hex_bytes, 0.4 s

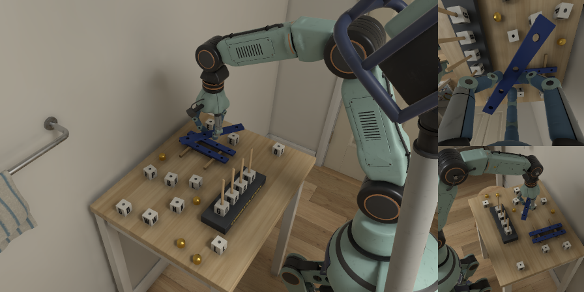R -1 687 855, -1 100 0, -36 -1 93, 27, tips 0 -24 147, 17 12 146, -16 12 145. Base. Camera 880, 2 66 75, 100 -3 0

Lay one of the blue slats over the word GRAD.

76F5467D78008074ACE9B800800800800800800800800800800800800
